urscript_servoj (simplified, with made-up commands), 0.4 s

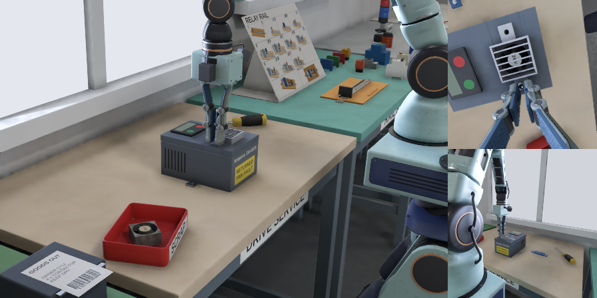R joints -14 23 16 110 -8 49 123, 431 208 128, 0 0 -100, -100 -2 0, 9. Torso joints 380. Base. Camera -253 1296 593, 48 -80 -36, -85 -53 3
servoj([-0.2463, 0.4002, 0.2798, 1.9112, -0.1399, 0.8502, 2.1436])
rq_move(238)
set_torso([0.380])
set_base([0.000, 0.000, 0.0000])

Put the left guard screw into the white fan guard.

servoj([-0.2470, 0.4009, 0.2786, 1.9131, -0.1390, 0.8512, 2.1440])
rq_move(255)
